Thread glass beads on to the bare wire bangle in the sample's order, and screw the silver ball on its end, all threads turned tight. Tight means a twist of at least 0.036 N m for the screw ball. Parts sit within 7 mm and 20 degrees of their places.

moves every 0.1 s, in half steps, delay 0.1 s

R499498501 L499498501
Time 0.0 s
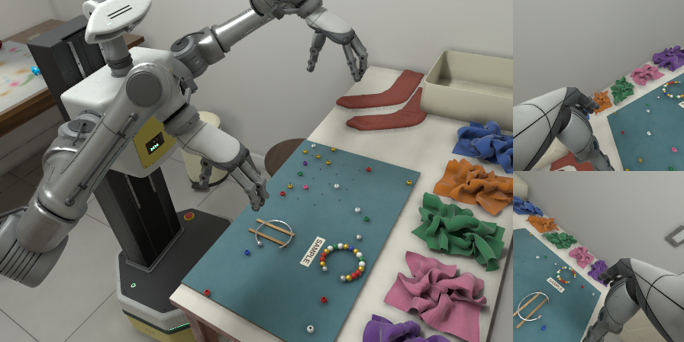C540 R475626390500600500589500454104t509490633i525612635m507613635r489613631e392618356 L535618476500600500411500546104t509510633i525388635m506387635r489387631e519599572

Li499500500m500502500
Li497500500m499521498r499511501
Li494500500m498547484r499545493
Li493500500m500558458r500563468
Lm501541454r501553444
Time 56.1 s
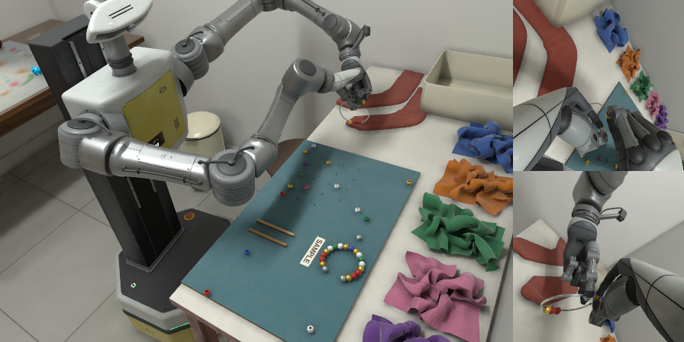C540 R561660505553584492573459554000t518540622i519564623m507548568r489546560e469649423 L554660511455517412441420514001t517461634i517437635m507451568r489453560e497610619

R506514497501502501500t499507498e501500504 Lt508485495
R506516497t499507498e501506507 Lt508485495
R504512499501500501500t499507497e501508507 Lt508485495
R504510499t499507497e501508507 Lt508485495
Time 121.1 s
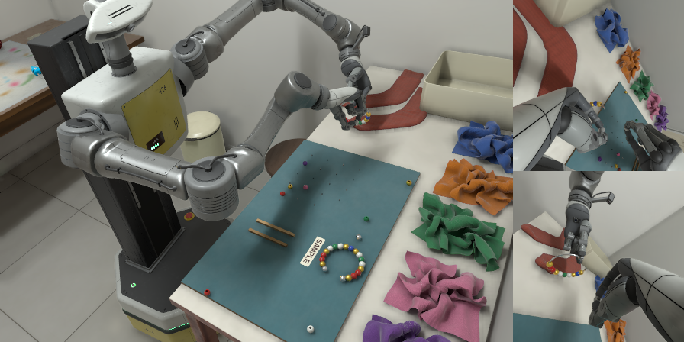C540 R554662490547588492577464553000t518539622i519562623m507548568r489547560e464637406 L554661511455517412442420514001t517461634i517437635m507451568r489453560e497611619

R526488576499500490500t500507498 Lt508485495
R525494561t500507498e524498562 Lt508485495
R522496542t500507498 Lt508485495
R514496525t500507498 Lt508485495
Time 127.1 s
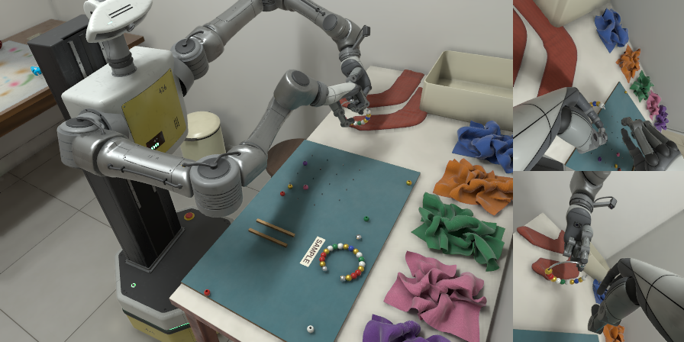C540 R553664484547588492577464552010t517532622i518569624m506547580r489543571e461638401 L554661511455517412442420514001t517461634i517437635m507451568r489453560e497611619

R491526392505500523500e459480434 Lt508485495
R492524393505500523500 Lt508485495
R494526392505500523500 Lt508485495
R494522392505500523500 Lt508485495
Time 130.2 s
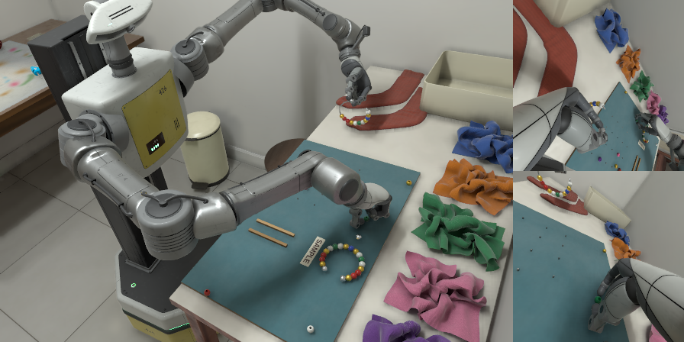C540 R548692422501600501586498550005t517535622i518567624m506547580r489543571e443636379 L554660511455517412442420514001t517461634i517437635m507451568r489453560e497611619

Rt501504500i501495500 Lt508485495
Rt501504500i501495500 Lt508485495
Rt500501500i500499499 Lt508485495
Rt500503499i500496498m500500499r500500499 Lt508485495
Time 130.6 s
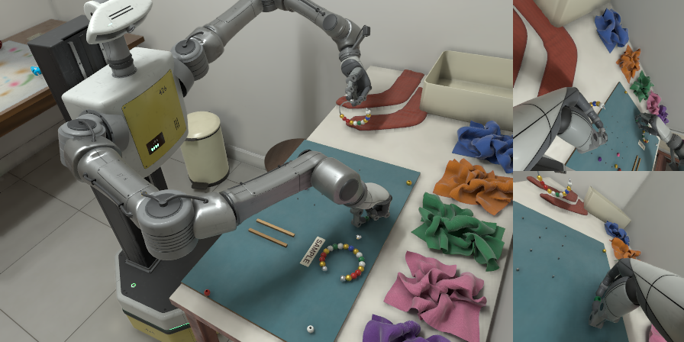C540 R548692422501600501587498550000t518539622i519564624m506547580r489543571e443636379 L554660511455517412442420514001t517461634i517437635m507451568r489453560e497611619

Rt501506498i501493497m500500497r500500497 Lt508485495
Rt500507497i501492496m500500496 Lt508485495
R497496500t500507497i501493497r500500497 Lt508485495
R497490500t501508497i501493497m500500497r500500497 Lt508485495
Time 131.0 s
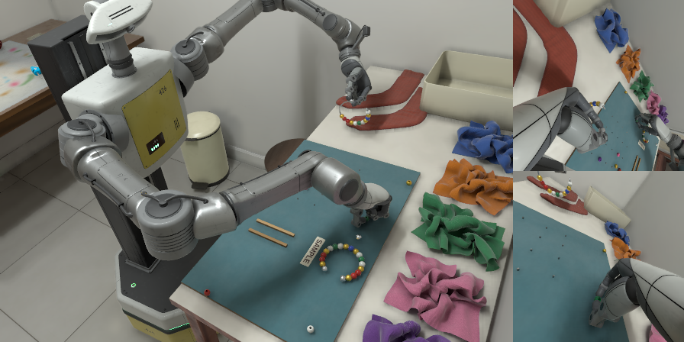C540 R548692422501600501587498550000t518539622i519562623m507547576r489543568e443636379 L554660511455517412442420514001t517461634i517437635m507451568r489453560e497611619

R497478500t500508498m500500497r500500497 Lt508485495
R497464500t500508498m500500497r500500497 Lt508485495
R498452510500500497500t500507498m500500497r500501497 Lt508485495
R498440531499500493500e505470506 Lt508485495
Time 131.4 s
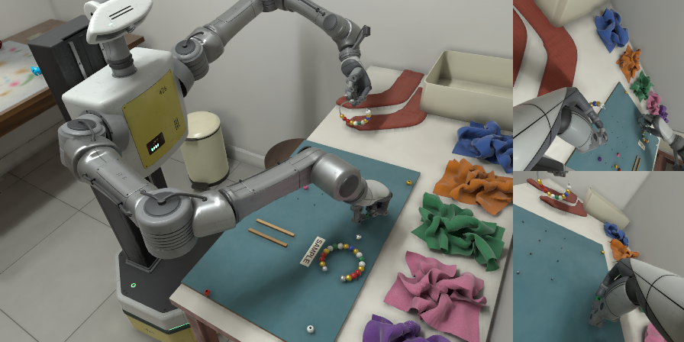C540 R548687422501600501587498550000t518540622i519563623m507547573r489543565e443633379 L554660511455517412442420514001t517461634i517437635m507451568r489453560e497611619

R499440558498500489500t500507497m500500497r500501497e509466510 Lt508485495
R500450584495500483500 Lt508485495
R501460599495500480500t500507497m500501497r500501498 Lt508485495
R501468605497500479500 Lt508485495
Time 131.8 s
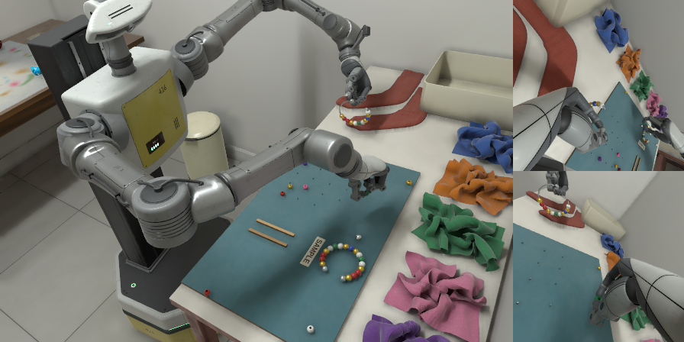C540 R549676435511599498586491550000t518540622i519563623m507547570r489545561e445627381 L554661511455517412442420514001t517461634i517437635m507451568r489453560e497611619

R500470608497500476500 Lt508485495
R500470608497500476500t500507498m500501499r499501499 Lt508485495
R500470608495500477500 Lt508485495
R502470606495500477500 Lt508485495
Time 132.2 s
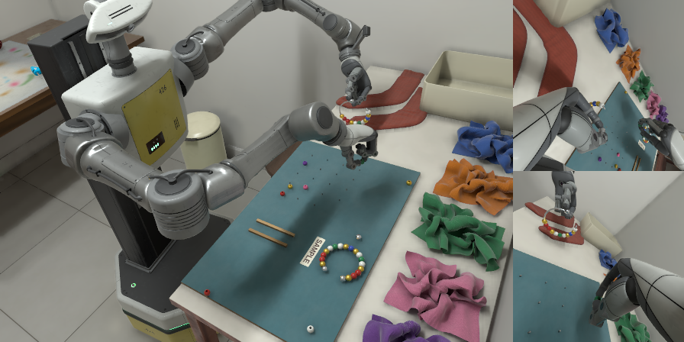C540 R551670458527596495584479550000t518540622i519563623m507548568r489546560e452630388 L554660511455517412442420514001t517461634i517437635m507451568r489453560e497611619

R502472606497498476500 Lt508485495
R502472606498498477500e542520559 Lt508485495
R505472606497500479500t500507497e545512570 Lt508485495
R510474607495500480500t500507497e547510579 Lt508485495
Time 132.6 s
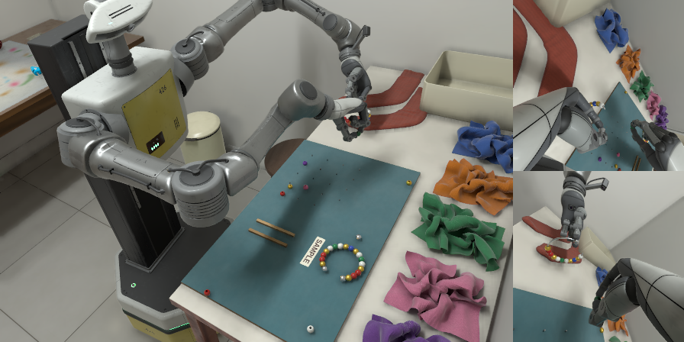C540 R552664480542591493579467551000t518540622i519563623m507549567r488546560e461633400 L554660511455517412442420514001t517461634i517437635m507451568r489453560e497610619

R516482598497500484500t500507497e543510580 Lt508485495
R526486585499500490500t500507498e539506578 Lt508485495
R528494566500500494500t500507498e528506569 Lt508485495
R525496548t500507498 Lt508485495
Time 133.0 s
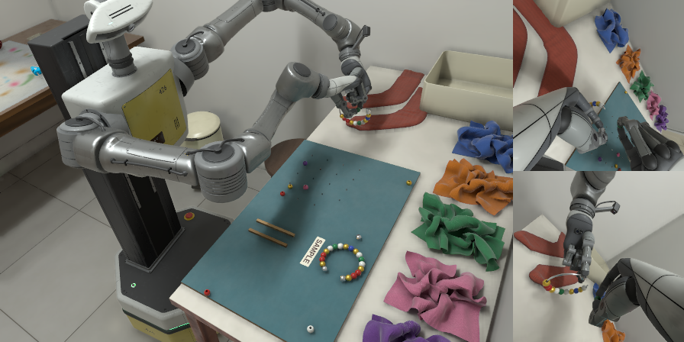C540 R558660500550586491576462552000t518540622i519563623m507549567r488546560e468634416 L554660511455517412442420514001t517461634i517437635m507451568r489453560e497611619

R514498528t500507497 Lt508485495
R505498512t500507497 Lt508485495
Rt500507497 Lt508485495
Rt500507498 Lt508485495
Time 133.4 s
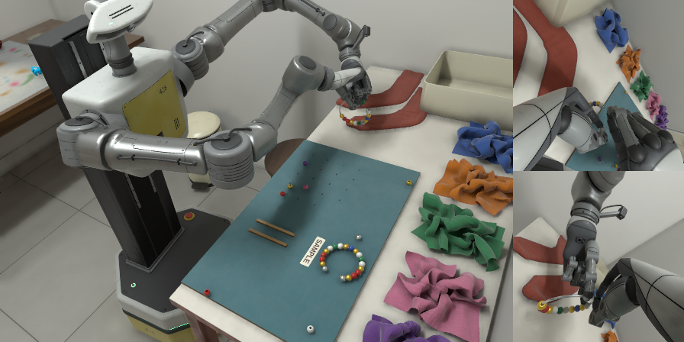C540 R561660505550586491576461552000t518540622i519563623m507549567r488546560e470634421 L554660511455517412442420514001t517461634i517437635m507451568r489453560e497611619

Rt500507498 Lt508485495
R499502499t500507498 Lt508485495
R503510497499498499500t500507497 Lt508485495
R506516497t500507497 Lt508485495
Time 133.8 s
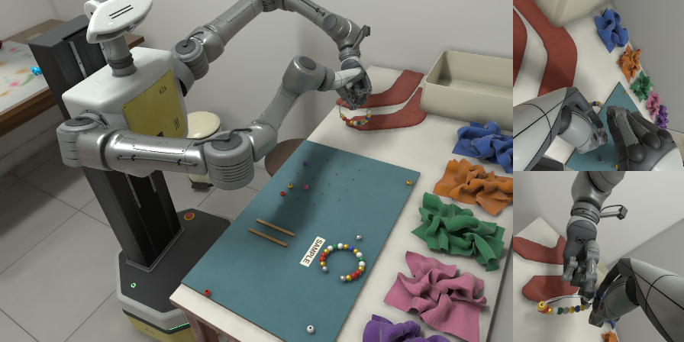C540 R561661505551586491576461552000t518540622i519563623m507549567r488546560e470635421 L554660511455517412442420514001t517461634i517437635m507451568r489453560e497611619

R506514497500498500500t500507497 Lt508485495
R504510499t500507498 Lt508485495
R504508499t500507498 Lt508485495
R503508497t500507498 Lt508485495
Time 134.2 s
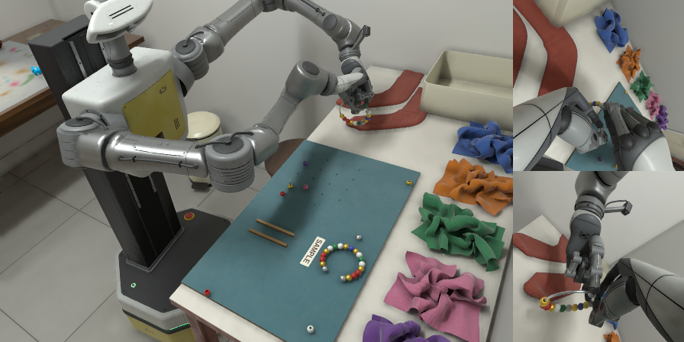C540 R563664505551586491575461553000t518540622i519563623m507549567r488546560e470637421 L554661511455517412442420514001t517461634i517437635m507451568r489453560e497611619

Rt500507497 Lt508485495
Rt500507497 Lt508485495
Rt500507497 Lt508485495
Rt499507497 Lt508485495
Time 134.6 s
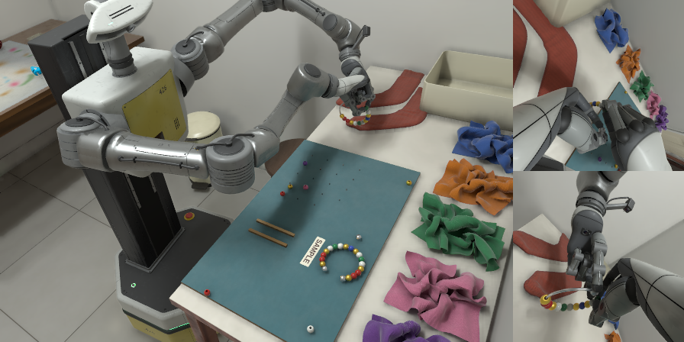C540 R563665505551586491575461553000t518540622i519563623m507549567r488546560e470638421 L554660511455517412442420514001t517461634i517437635m507451568r489453560e497611619

R499500499t499507498 Lt508485495
R501504499t499507498 Lt508485495
R504508499503500506500t499507498 Lt508485495
R506508497509498519500t499507497 Lt508485495
R506506497514496528500t499507497 Lt508485495
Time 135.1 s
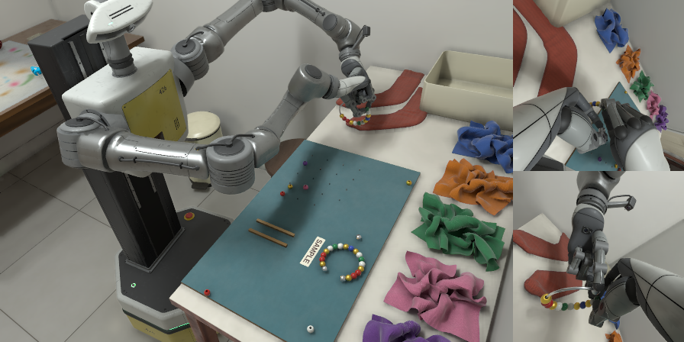C540 R564667505548588492576463553000t518540622i519563623m507549567r488546560e470638422 L554661511455517412442420514001t517461634i517437635m507451568r489453560e497611619

R504506496514494528500t499507497e504474507 Lt508485495
R503504497512496522500t499507497 Lt508485495
R500498497507498510500t499507497 Lt508485495
R497498500t499507498 Lt508485495
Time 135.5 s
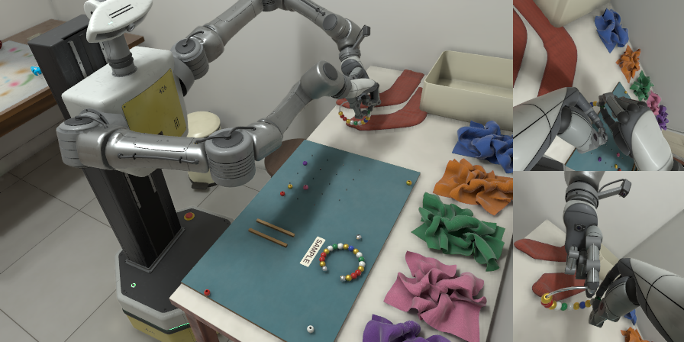C540 R565669505531595502581472552000t518540622i519563623m507549567r488546560e471634423 L554660511455517412442420514001t517461634i517437635m507451568r489453560e497610619

R497496500500500500500t499507498 Lt508485495
Rt499507498 Lt508485495
Rt499507497 Lt508485495
Rt500504499i501496499 Lt508485495
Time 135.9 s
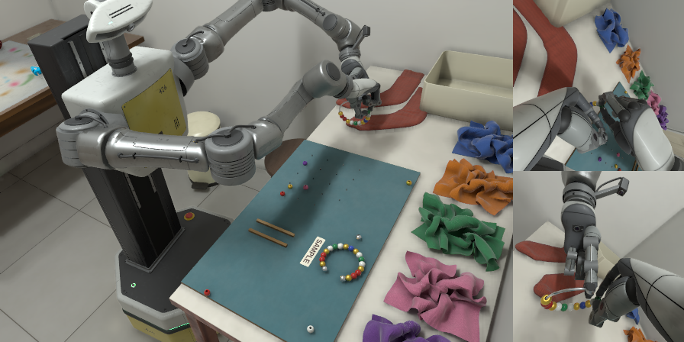C540 R565669505531595502581472552000t518540622i519563623m507549567r488546560e471633423 L554661511455517412442420514001t517461634i517437635m507451568r489453560e497610619

Rt500501500i500499500 Lt508485495
Rt500499500i500501500 Lt508485495
Lt508485495
Rt500499499i500501499 Lt508485495
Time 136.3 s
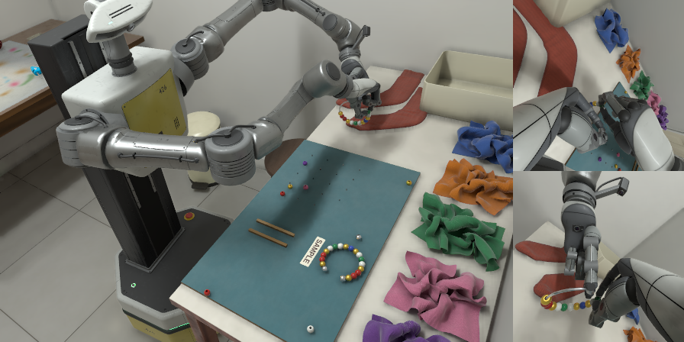C540 R565669505531595502581472552002t518538622i519564624m507549567r488546560e471633423 L554660511455517412442420514001t517461634i517437635m507451568r489453560e497610619

Rt500499500 Lt508485495
Rt499495500i499504500 Lt508485495
Rt499495500i499505500m500499505r500498505 Lt508485495
Rm500498508r501499506 Lt508485495
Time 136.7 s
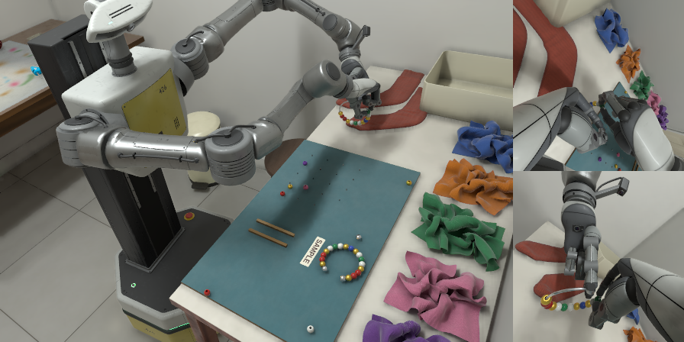C540 R565669505531595502581472552006t517535622i518567624m507549567r488546560e471633423 L554660511455517412442420514001t517461634i517437635m507451568r489453560e497610619

Ri500501500m500498508r501500507 Lt508485495
R496496498500500497500m500500507r500499506 Lt508485495
R492490500496502493500m500500505r500499505 Lt508485495
R484480501492502485500m500500502r500499503 Lt508485495
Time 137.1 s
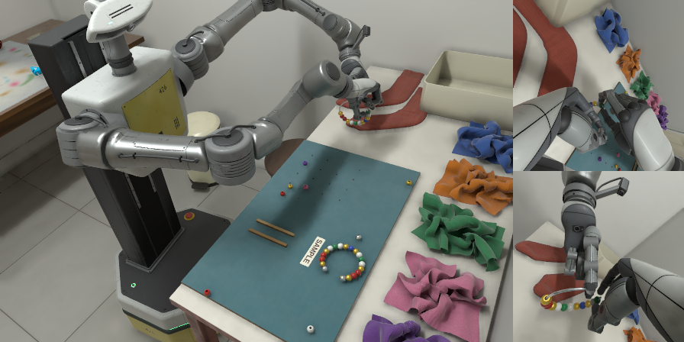C540 R565668505532595502580471552009t517533622i518569624m507547578r489544569e470634423 L554661511455517412442420514001t517461634i517437635m507451568r489453560e497610619

R480470502490504480500m500500502 Lt508485495
R474468492490504477500 Lt508485495
R459474470490504477500 Lt508485495
R451486440491504484500e478506434 Lt508485495
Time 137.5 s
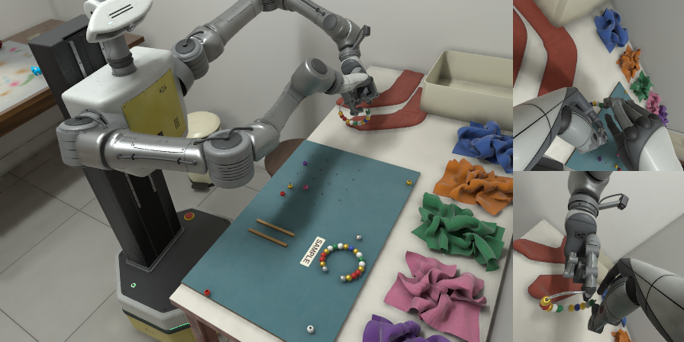C540 R561662504546589494577464552009t517533622i518569624m507546580r489544571e469635417 L554660511455517412442420514001t517461634i517437635m507451568r489453560e497610619

R450498415e469502418 Lt508485495
R452508400500500503500e456500407 Lt508485495
R457512393502500509500 Lt508485495
R460512390502500511500 Lt508485495
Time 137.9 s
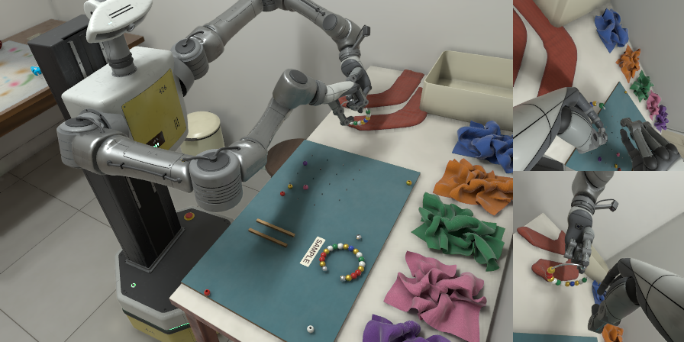C540 R551663486550586491576462552009t517533622i518569624m507546580r489544571e459635398 L554660511455517412442420514001t517461634i517437635m507451568r489453560e497610619

R464512392501500513500 Lt508485495
R464512392501500513500e439484423 Lt508485495
R464512389502500514500e434480427 Lt508485495
R463512391502500514500e432476434 Lt508485495
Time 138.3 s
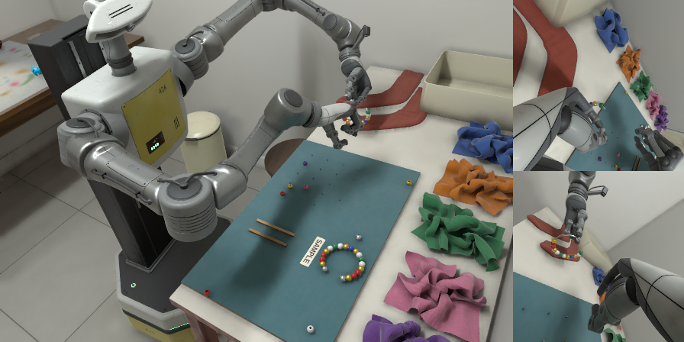C540 R544666464543590492579467552009t517533622i518569624m507546580r489544571e446633382 L554661511455517412442420514001t517461634i517437635m507451568r489453560e497611619

R464512392504500513500e429478437 Lt508485495
R464512392502500511500e430474447 Lt508485495
R464510392502500511500 Lt508485495e506498495
R464514392501500513500 Lt508485495
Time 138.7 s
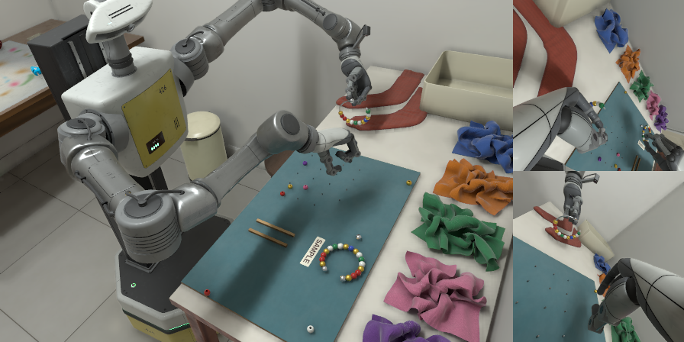C540 R536669441535594494581473552009t517533622i518569624m507546580r489544571e430628369 L554661511455518412441420514001t517461634i517437635m507451568r489453560e497611619

R467508392501502513500 Lt508485495
R464514392504502513500 Lt508485495
R464512392504500513500 Lt508485495
R464512392502500511500 Lt508485495
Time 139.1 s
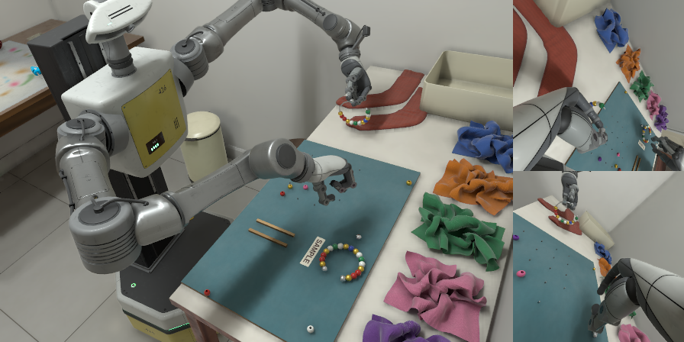C540 R529672418526596496584479551009t517533622i518569624m507546580r489544571e416622362 L554661511455517412442420514001t517461634i517437635m507451568r489453560e497611619

R465510394501500513500 Lt508485495
R464512392501500513500 Lt508485495
R464512392502500511500 Lt508485495
R464514392502500511500e469500490 Lt508485495
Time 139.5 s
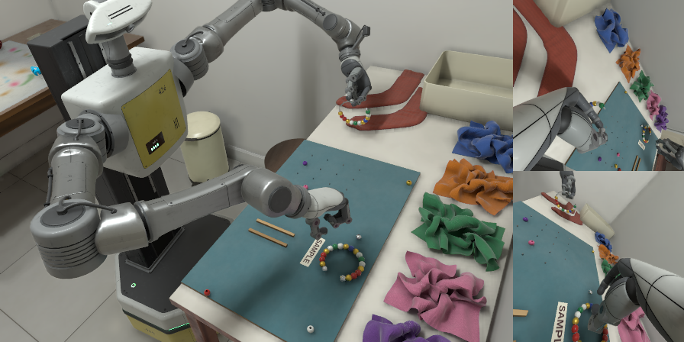C540 R521675396518598498585485551009t517533622i518569624m507546580r489544571e406619359 L554660511455517412442420514001t517461634i517437635m507451568r489453560e497611619

R465512394501500513500e478502493 Lt508485495
R465512394501500513500e482506495 Lt508485495
R464512395501500513500 Lt508485495
R467512398502500511500 Lt508485495
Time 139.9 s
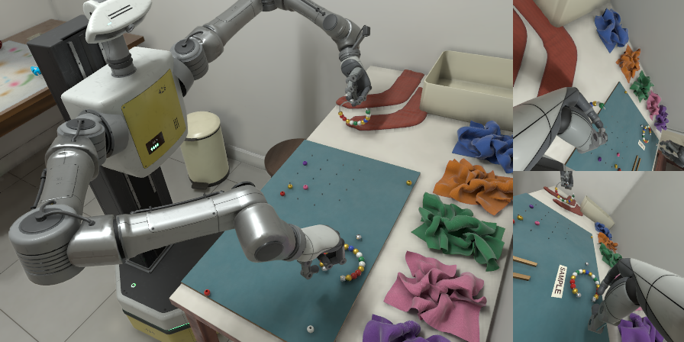C540 R514678373510599499586492550009t517533622i518569624m507546580r489544571e401620357 L554661511455517412442420514001t517461634i517437635m507451568r489453560e497611619

R469512406501502510500 Lt508485495
R473510422501502510500 Lt508485495
R479504441500500508500 Lt508485495
R486504461 Lt508485495
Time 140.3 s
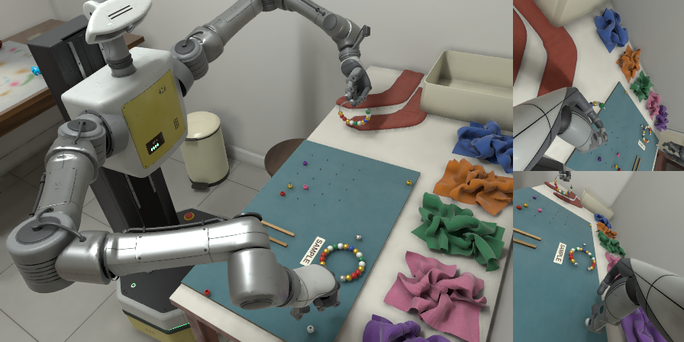C540 R507680355503600501587497550009t517533622i518569624m507546580r489544571e400624357 L554660511455518412441420514001t517461634i517437635m507451568r489453560e497611619

R494500481 Lt508485495
Lt508485495
Lt508485495
Lt508485495
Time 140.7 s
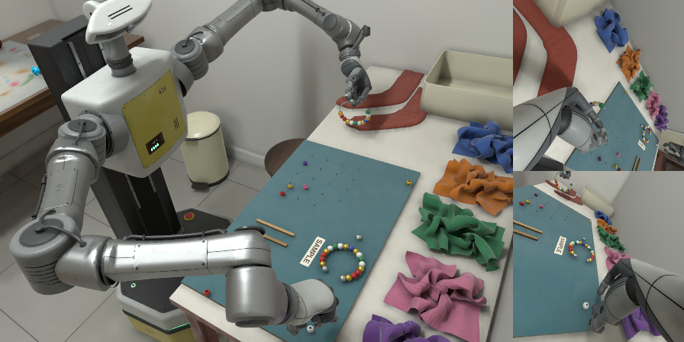C540 R506681351502600501587498550009t517533622i518569624m507546580r489544571e401624357 L554660511455518412441420514001t517461634i517437635m507451568r489453560e497611619

Lt508485495
Lt508485495
R499500501 Lt508485495
Lt508485495
Lt508485495
R499498501 Lt508485495
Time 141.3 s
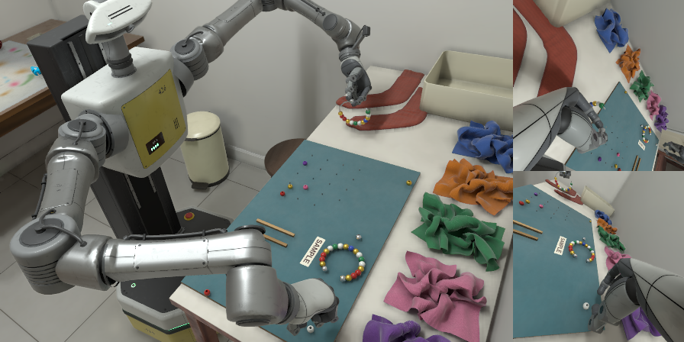C540 R507681351502600500587498550009t517533622i518569624m507546580r489544571e401624357 L554660511455518412441420514001t517461634i517437635m507451568r489453560e497611619

Lt508485495
R499500501 Lt508485495
R498516504 Lt508485495
R497534506e508508500 Lt508485495
R498542504e508514500 Lt508485495
R499536501 Lt508485495
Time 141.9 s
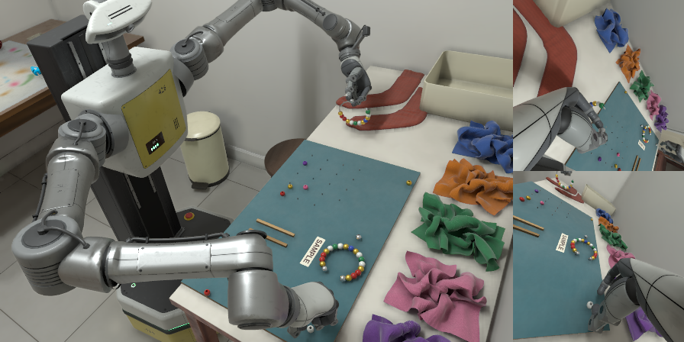C540 R507687352501600500587499550009t517533622i518569624m507546580r489544571e401626357 L554660511455518412441420514001t517461634i517437635m507451568r489453560e497610619

R497530503 Lt508485495
R496522501 Lt508485495
R497512500 Lt508485495
Lt508485495
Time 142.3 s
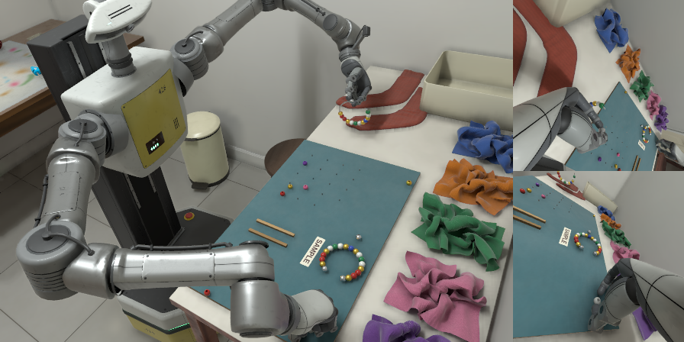C540 R506692352502600501587498550009t517533622i518569624m507546580r489544571e401628357 L554660511455518412441420514001t517461634i517437635m507451568r489453560e497610619

Lt508485495
Lt508485495
Ri500499500 Lt508485495
Rt500504500i500495500 Lt508485495
Lt508485495
Rt501504500i501495500 Lt508485495
Rt501504500i501495500 Lt508485495
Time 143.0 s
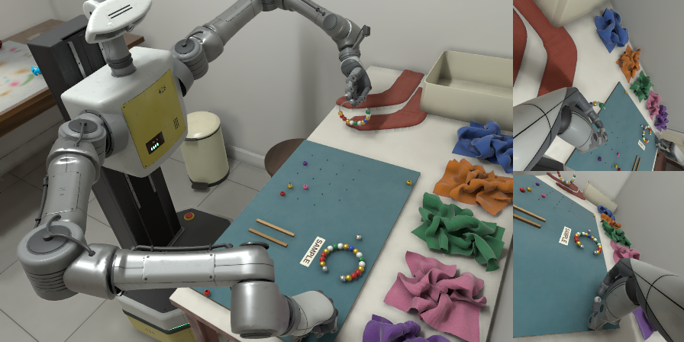C540 R507692352502600500587498550003t517536622i519565624m507546580r489544571e401628357 L554660511455518412441420514001t517461634i517437635m507451568r489453560e497610619

Rt501504500i501495500 Lt508485495
Rt499500500i500499499 Lt508485495
Rt500502499i500497498m500501499 Lt508485495
Rt501505498i501494497m500500497r500500497 Lt508485495
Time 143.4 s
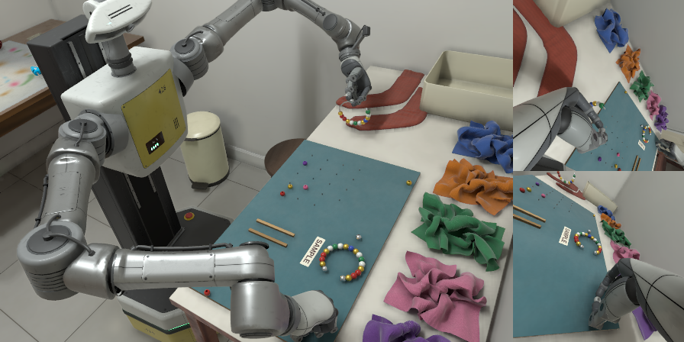C540 R506692352502600500587498550002t517537622i519563624m507547580r489544571e401628357 L554660511455518412441420514001t517461634i517437635m507451568r489453560e497610619

Rt500505498i500495498m500500496 Lt508485495
R499498501t500503499i500498499r500500497 Lt508485495
R499492501m500500497r500500497 Lt508485495
R499484501m500500497r500500497 Lt508485495
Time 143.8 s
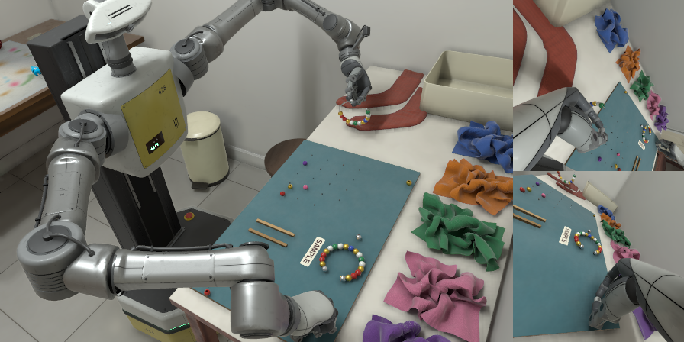C540 R506692352502600500587498550001t518538622i519563623m507547576r489544567e401628357 L554660511455518412441420514001t517461634i517437635m507451568r489453560e497610619

R499470501m500500497r500501497 Lt508485495
R500458506 Lt508485495
R506448524500500497500 Lt508485495
R513442550499500496500e501472504 Lt508485495
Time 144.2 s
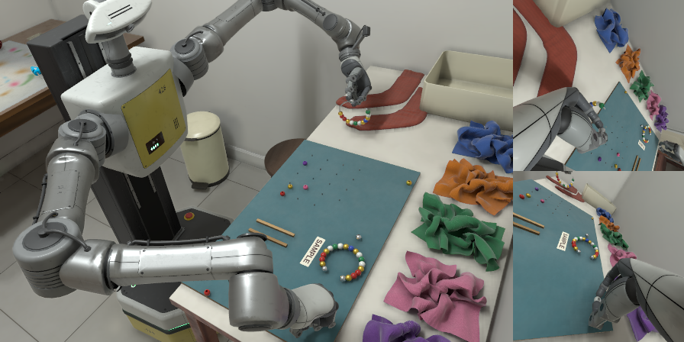C540 R507684354502600500587498550001t518538622i519563623m507547573r489545564e400625357 L554660511455518412441420514001t517461634i517437635m507451568r489453560e497610619

R522454578499500493500e503470506 Lt508485495
R528468596499500490500 Lt508485495
R532480606498500489500 Lt508485495
R532484609498500489500t500503499i501497499m500501499 Lt508485495
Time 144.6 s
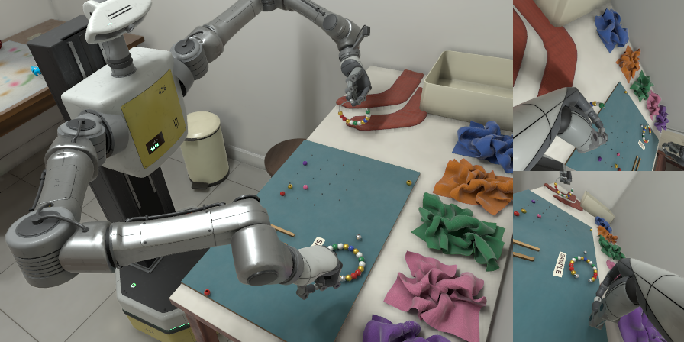C540 R513677372508600499586493550001t518538622i519563623m507547573r489545564e401620358 L554660511455517412442420514001t517461634i517437635m507451568r489453560e497611619

R530484610499500487500e525486510 Lt508485495
R529484609499498487500t500504499i501496498m500501498r500501499 Lt508485495
R530484608499498487500t500505499i500495498m500500498r500501498 Lt508485495
R532484606499500487500t500505499m500500497r500501498 Lt508485495
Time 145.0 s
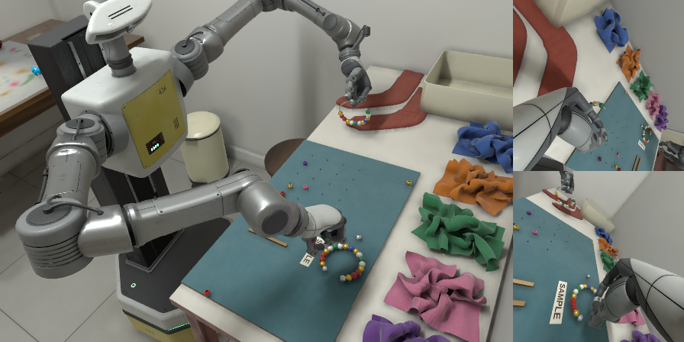C540 R521674395517599497585487551001t518538622i519562623m507548571r489546563e407617360 L554660511455517412442420514001t517461634i517437635m507451568r489453560e497611619

R532486609499500487500t500506498i501495498r500501498 Lt508485495
R532484609499500487500t500506498i501494498m500501498 Lt508485495
R530484608498500489500t500507497i501494497r500500499 Lt508485495
R530484608498500489500t500507498i501493497r500500499e565522527 Lt508485495
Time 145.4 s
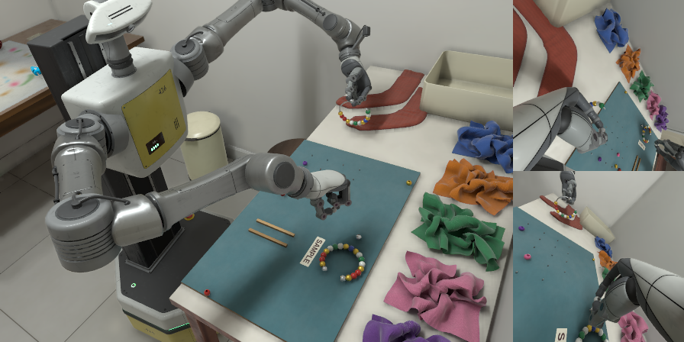C540 R528671418525597495584481551001t518538622i519562623m507549568r489547561e418620364 L554660511455517412442420514001t517461634i517437635m507451568r489453560e497611619

R530484608499500487500t500507498e565522530 Lt508485495
R530484608499500487500 Lt508485495
R530486605498500486500 Lt508485495
R532486606498500486500 Lt508485495
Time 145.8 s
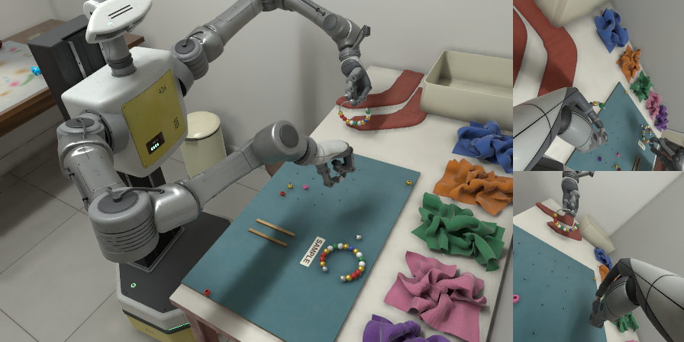C540 R536667441533594494582475551000t518539622i519562623m507549568r489547560e433625371 L554661511455517412442420514001t517461634i517437635m507451568r489453560e497610619

R532486606499500487500 Lt507485495
R530484608498498489500 Lt507485495
R529484606498498489500e572516570 Lt507485495
R529484606498500489500t500507497e567514571 Lt507485495
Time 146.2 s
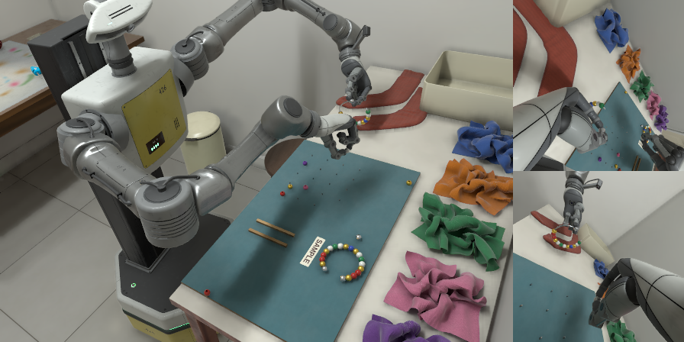C540 R543665463540591493580469552000t518539622i519562623m507549568r489547560e448629384 L554661511455517412442420514001t517461634i517437635m507451568r489453560e497610619

R530484608498500486500t500507497e564512577 Lt507485495
R532484606498500486500t500507498 Lt507485495
R533486605498500489500t500507498 Lt507485495
R536486602499500490500t500507498 Lt507485495
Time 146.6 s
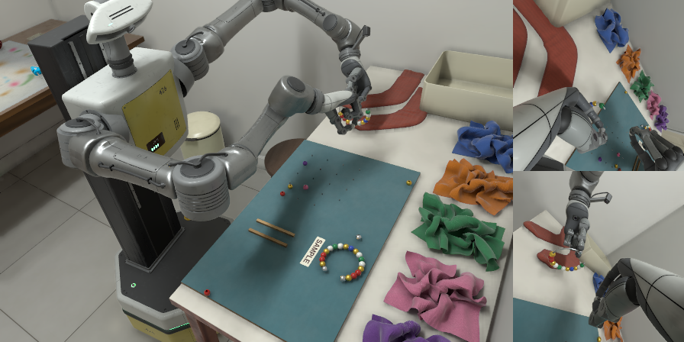C540 R551662486547588491577464552000t518539622i519562623m507549568r489547560e461631401 L554661511455517412442420514001t517461634i517437635m507451568r489453560e497611619

R537490594500500492500t500507497 Lt507485495
R536494578500500494500t500507497e536504581 Lt507485495
R531496558t500507498e525500564 Lt507485495
R522498539t500507498e516500545 Lt507485495
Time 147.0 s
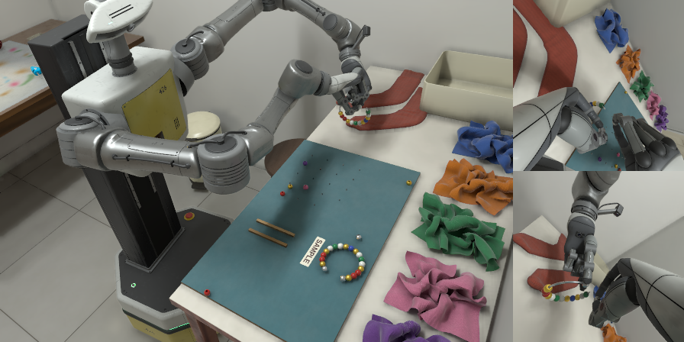C540 R559660503550586490576462552000t518539622i519562623m507549568r489547560e469631418 L554660511455517412441420514001t517461634i517437635m507451568r489453560e497610619

R512500519t500507498 Lt507485495
Rt500507497 Lt507485495
Rt500507497 Lt507485495
Rt500507498 Lt507485495
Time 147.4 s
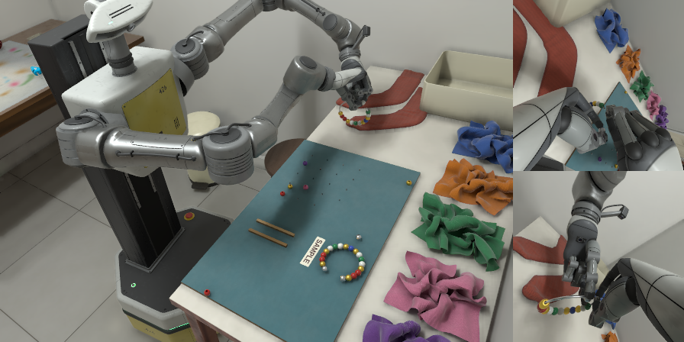C540 R561661506550586491576461552000t518539622i519562623m507549568r489547560e470631421 L554660511455517412441420514001t517461634i517437635m507451568r489453560e497610619

Rt500507498 Lt507485495
Rt500507498 Lt507485495
Rt500507497 Lt507485495
R496498496t500507497 Lt507485495
